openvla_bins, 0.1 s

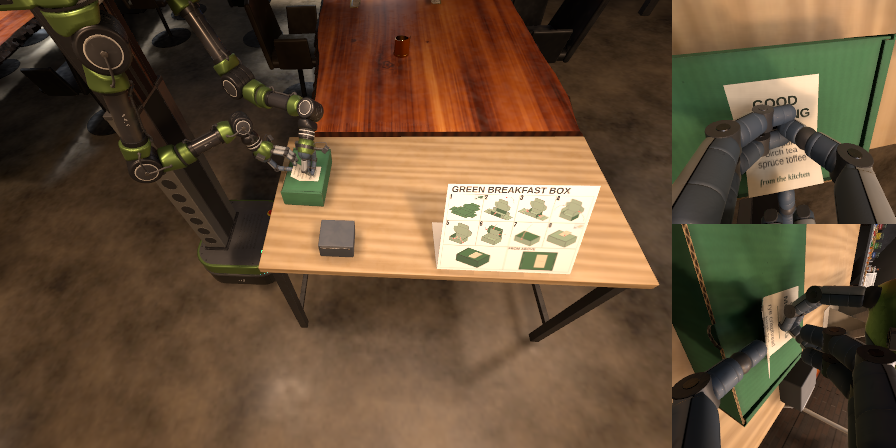R -173 -230 1262, 87 39 29, 46 -49 -73, 30, tips 0 -24 145, 12 22 146, -12 23 147. L -104 -203 1273, 4 68 73, -31 71 -63, 0, tips 0 3 141, 12 1 143, -12 0 143. Base. Camera 1817, -7 -56 -82

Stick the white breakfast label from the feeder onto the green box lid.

126 128 128 128 128 128 60 128 128 128 128 128 128 128 128 128 128 128 128 128 128 128 0 128 128 128 128 128 128 128 128 128 128 128 128
